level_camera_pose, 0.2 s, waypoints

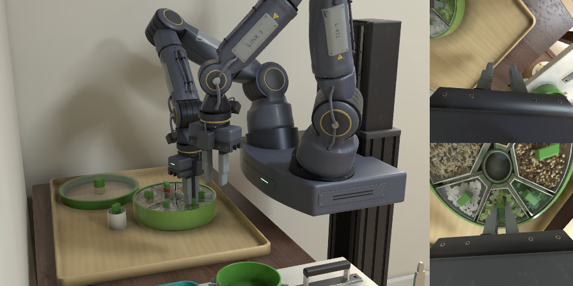R -65 520 1287, 0 100 0, 74 0 67, 11. L -2 400 1110, 0 100 0, 81 0 -58, 28. Base. Camera 595, 0 28 96, 100 1 0
R484630572500600500574500567011 L500600527500600500581500442028 B500500500

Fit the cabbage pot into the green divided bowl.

R484630572500600501574500567028
